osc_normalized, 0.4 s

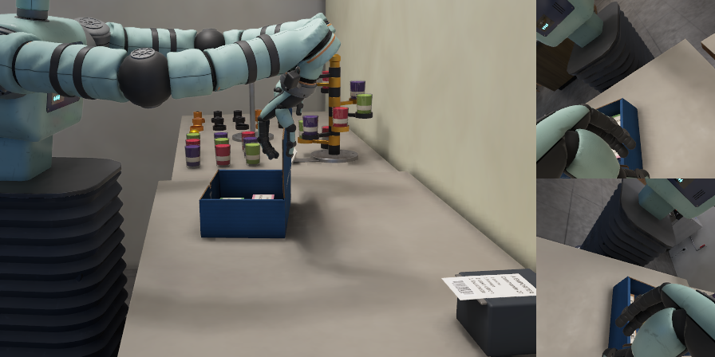R 571 -189 198, 15 -10 -98, -83 52 -19, 25, tips 12 21 104, 18 58 105, 4 58 105. L 564 257 198, 16 11 -98, 82 54 19, 24, tips 13 -21 105, 17 -58 105, 4 -58 105. Base. Camera 669 -1426 464, -9 96 -25, 100 9 -2

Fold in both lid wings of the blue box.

[0.005, -0.007, 0.003, 0.009, -0.003, 0.024, 0.38, 0.000, 0.000, 0.000, 0.000, 0.000, 0.000, 0.000, 0.000, 0.000, 0.002, -0.002, 0.002, 0.000, 0.000, 0.000, 0.40, 0.000, 0.000, 0.000, 0.000, 0.000, 0.000, 0.000, 0.000, 0.000, 0.000, 0.000, 0.000]
